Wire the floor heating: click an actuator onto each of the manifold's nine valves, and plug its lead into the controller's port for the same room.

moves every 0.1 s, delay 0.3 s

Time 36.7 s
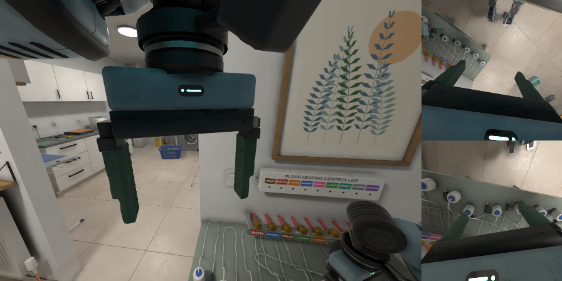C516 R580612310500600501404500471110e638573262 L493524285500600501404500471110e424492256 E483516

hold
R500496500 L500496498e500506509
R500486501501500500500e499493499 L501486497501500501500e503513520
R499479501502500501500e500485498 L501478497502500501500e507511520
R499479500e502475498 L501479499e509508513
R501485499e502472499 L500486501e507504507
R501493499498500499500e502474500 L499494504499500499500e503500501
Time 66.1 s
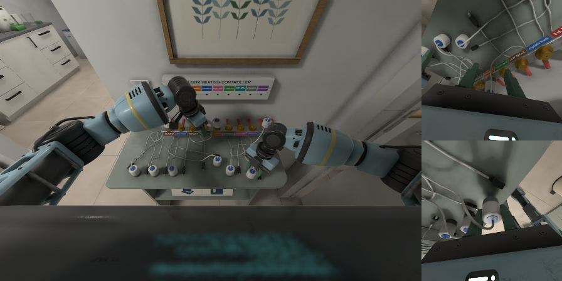C551 R541637323480597483565500424037e614570290 L485611357522596514447500585056e412568306 E500551

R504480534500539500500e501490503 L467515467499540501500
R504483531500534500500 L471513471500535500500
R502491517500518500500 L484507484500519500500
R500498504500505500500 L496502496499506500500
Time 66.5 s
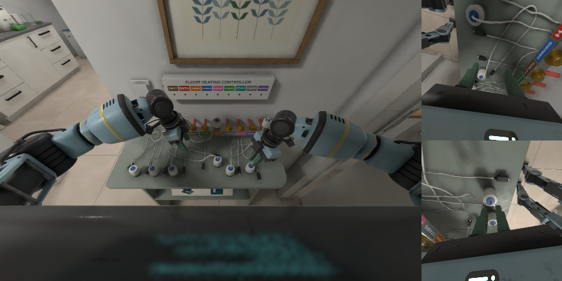C551 R542628333475597495521500402011e616566289 L471617342525597499505500600056e395570298 E500551

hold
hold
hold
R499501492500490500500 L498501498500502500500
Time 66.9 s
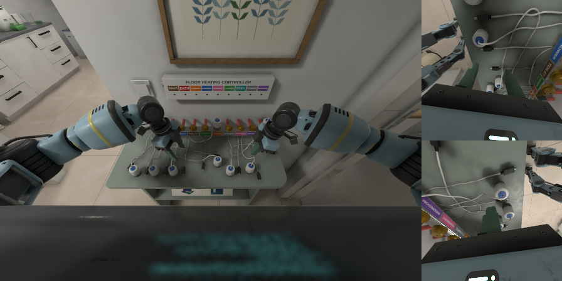C551 R543624340474597501497500400000e616564290 L465619336525597492530500595056e389571294 E500551

R499502485500481500540 L495504495500506500500
R499503483500477500540 L485510486500518500500
R498505485500476500540 L477515478500529500500
R498509490500482500540 L480519481500527500500
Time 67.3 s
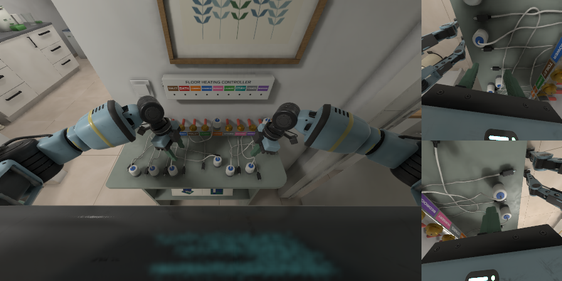C551 R543624338474597498507500400000e616564290 L464620336524597491532500595056e389571294 E500551

R499511495500490500527 L488519489500519499500
R501509498500495500500 L495514495500510500500
R501505500 L499507499
L500502500500500500500
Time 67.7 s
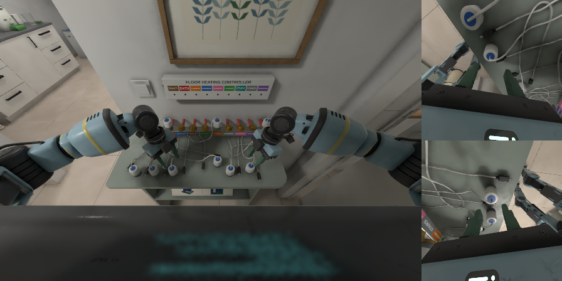C550 R542627332476597491536500407051e616565290 L457627328520597484564500577056e385572290 E500551

R500501500 L500501500
hold
hold
hold
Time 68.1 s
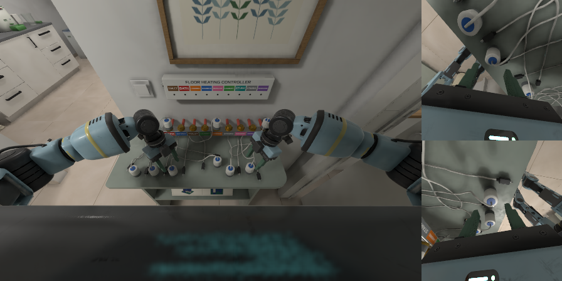C551 R542629332476597490539500408056e615566290 L456630328519597482568500574056e384573289 E500551

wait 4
R498511499 L501511499
R497522499 L501521498
R498526498 L500525498
R499523500500501500500 L500523500
R499521500 L500521500
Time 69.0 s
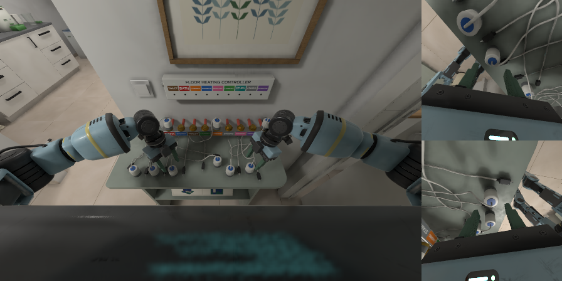C551 R542630332476597490538500408056e615567290 L456630328519597483568500574056e384574289 E500551

R500518500500500500460e496504501 L500518500500500500460
R500510500500500500460 L500510500500500500460
R500502501500500500460 L500503500500500500460
R500501499500500500460 L500501500500500500463
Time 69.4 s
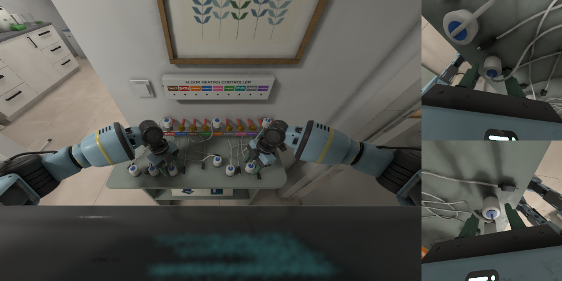C551 R541642331476597490538500407056e613572290 L456642327519597482568500574056e386578288 E500551

hold
hold
R500500500
hold
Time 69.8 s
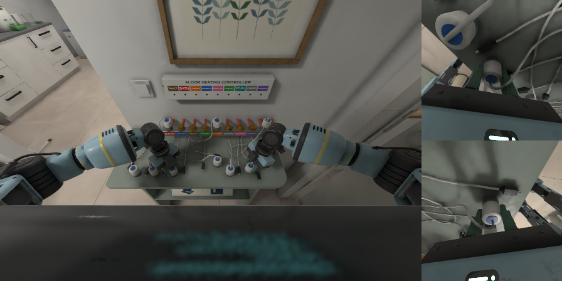C551 R541645332476597490538500407036e612572290 L456644327519597482568500574036e387579287 E500551

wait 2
R500498500 L500499500
R500489501500501500500 L500488500500499500500
R500477503500504500500 L502477502500496500500
R501474508500512500500 L506474508500487500500
R502476513500522499500 L510477513500477500500e501492506
R503476522500530499500 L517478521500469500500e506493509
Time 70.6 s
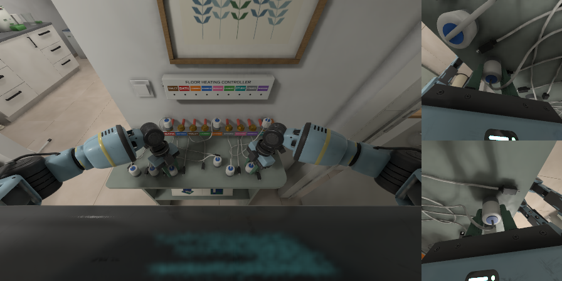C551 R541643331476597490537500407036e612571290 L456642327519597482567500574036e386579287 E500551

R504475529500535500500 L521478527500463500500
R506475533500537500500 L522479530500462500500
R506476534500538500500 L522481531500461500500
R506476535501538500500 L523480532500461500500
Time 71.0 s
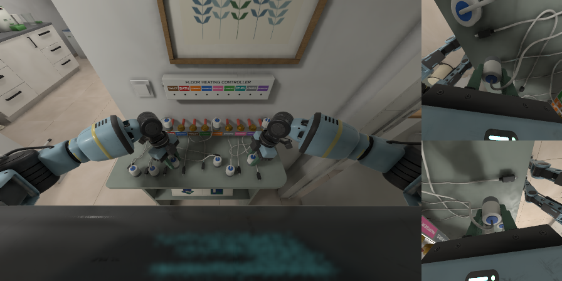C551 R542631337475597498507500400036e614567290 L461632333524597490540500592036e387575290 E500551

R507477534501538500500e492489511 L523480531500461500500
R507477534500538500500e489488513 L522481531500461500500
R507477534500538499500e486489514 L521481531501461500500
R508479534500538499500e483490515 L521480531501461500500
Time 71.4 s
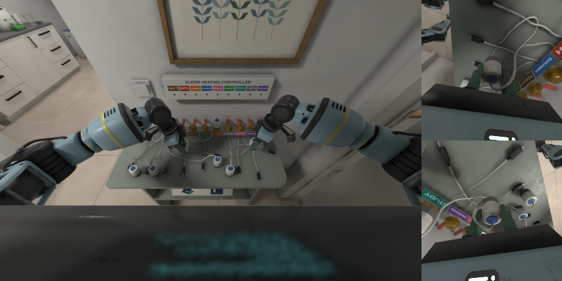C551 R544620352477597512452500412036e613564293 L470623347526597504483500598036e395574296 E500551

R508482532500537500500 L521481531500461500500
R506487528501534500500 L520482531500461500500
R505493523501529500500 L519484530500461500500
R503502517500520500500 L516489527500464500500
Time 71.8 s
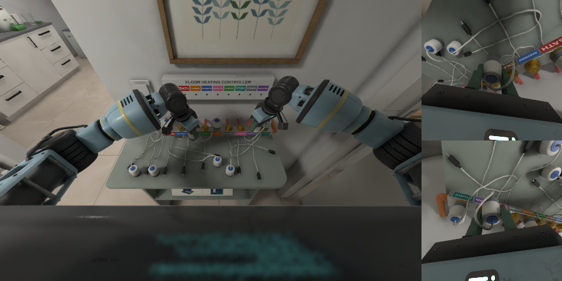C551 R548610367488597522412500453036e607559299 L480614360519597518430500572036e408572304 E500551

R502507512500512500500 L513495522500469500500e536487507
R501507506 L508502517501479500500
R500503502 L503506512501488500500
R500501500500500499500 L500507506500494500500
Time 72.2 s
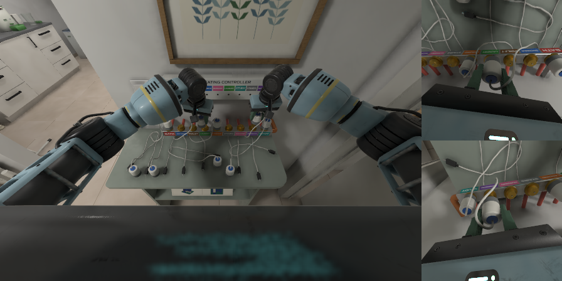C551 R550607378498597525400500494036e599558304 L488607373506597525402500522036e426567309 E500551

L500503502
L500501501
hold
hold
